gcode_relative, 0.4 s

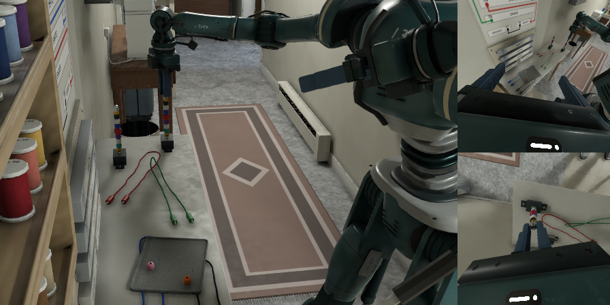R 400 -649 173, 0 0 -100, -24 97 0, 14. L 338 227 485, 46 -77 -43, -88 -48 -9, 110. Base. Camera 701 879 719, -28 -86 -43, -95 30 2

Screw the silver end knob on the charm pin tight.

T1 G91 G1 X0.0 Y0.0 Z0.0 A0.0 B0.0 C0.0 S30.0
